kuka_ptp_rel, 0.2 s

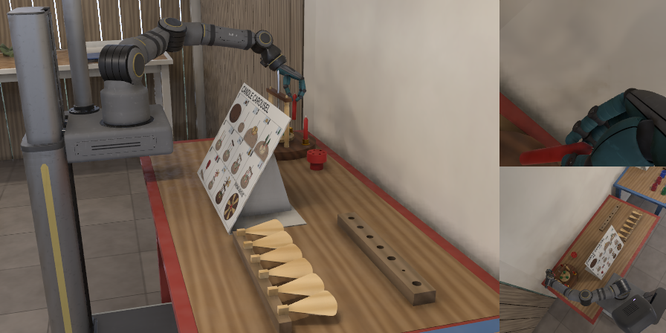R joints -59 76 -68 59 38 49 27, 620 208 157, -4 -23 -97, 97 -23 1, 6, tips 12 30 104, 20 49 105, 5 48 105. Torso joints 595. Base. Camera 31 -1605 594, 22 92 -34, 97 -24 -2

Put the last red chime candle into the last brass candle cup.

PTP_REL {A1 0.00, A2 2.74, A3 -0.05, A4 -3.07, A5 -0.42, A6 1.43, A7 4.47}
GRIP(0.0)
